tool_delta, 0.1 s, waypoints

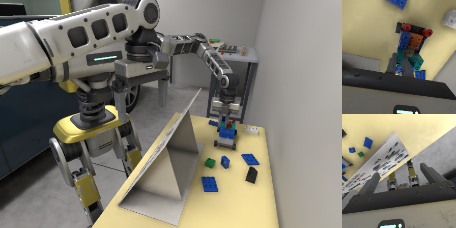R -60 211 437, 0 100 0, -71 0 -71, 110. L 249 454 794, 0 100 0, 95 0 -32, 14. Base. Camera 532, 1 45 89, 100 -3 0

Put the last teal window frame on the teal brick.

R501500500 L500499500500500500511 B500500500
